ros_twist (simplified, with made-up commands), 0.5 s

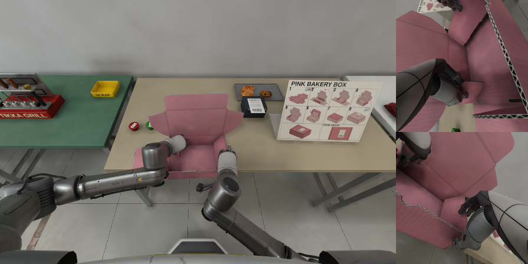R 464 -117 79, 32 -22 -92, 93 -9 35, 64, tips 12 11 133, 27 88 135, 3 94 134, -11 44 70. L 566 106 57, 50 29 -81, -52 86 -2, 0, tips 18 -44 133, 26 -58 135, 7 -56 134, -11 -47 60. Base. Head 0 52. Camera 126 0 731, 62 0 -79, 0 -100 0

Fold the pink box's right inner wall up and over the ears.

right_twist: {linear: {x: 0.002, y: 0.003, z: -0.008}, angular: {x: 0.01, y: -0.01, z: 0.00}}
right_gripper: {position: 0.049}
right_thumb: {thumb_x: 0.000, thumb_y: 0.000, thumb_z: 0.000}
right_index: {index_x: 0.000, index_y: 0.000, index_z: 0.000}
right_middle: {middle_x: 0.000, middle_y: 0.000, middle_z: 0.000}
right_ring: {ring_x: 0.000, ring_y: 0.000, ring_z: 0.000}
left_twist: {linear: {x: 0.000, y: 0.000, z: 0.000}, angular: {x: 0.00, y: 0.00, z: 0.00}}
left_gripper: {position: 0.000}
left_thumb: {thumb_x: 0.000, thumb_y: 0.000, thumb_z: 0.000}
left_index: {index_x: 0.002, index_y: -0.002, index_z: -0.001}
left_middle: {middle_x: 0.000, middle_y: -0.001, middle_z: 0.002}
left_ring: {ring_x: 0.000, ring_y: 0.000, ring_z: 0.000}
cmd_vel: {linear: {x: 0.000, y: 0.000}, angular: {z: 0.000}}
head: {pan: 0.00, tilt: 0.00}
